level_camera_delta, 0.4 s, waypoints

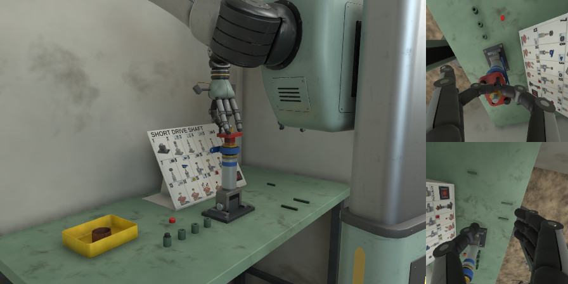R 302 144 1264, 0 100 0, 90 0 -43, 63, tips 0 -41 144, 23 40 146, 0 40 146, -23 39 147. L 25 122 1081, 1 100 -1, -46 1 89, 9, tips 0 15 129, 23 -84 143, 0 -11 131, -23 -80 145. Base. Camera 423, 0 16 99, 100 0 0

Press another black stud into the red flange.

R500500500500500500501t500500500i500500500m500500500r500500500 L500515500500500500491t500495497i500495497m500508496r500500500
